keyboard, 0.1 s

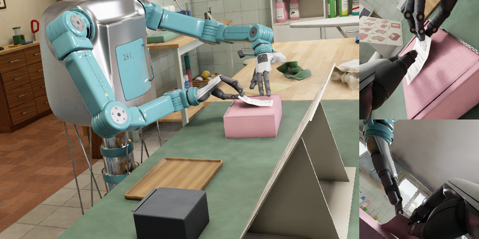R 149 394 1492, 86 45 -25, 44 -89 -13, 0, tips 15 43 123, 22 52 125, 4 54 124. L 253 422 1572, 14 99 -8, 20 5 98, 30, tips 56 -104 75, 27 -143 97, 4 -154 102. Base. Camera 501, -4 29 96, 99 13 0

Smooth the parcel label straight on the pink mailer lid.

R> f1 s1 L> a1 f7 s3
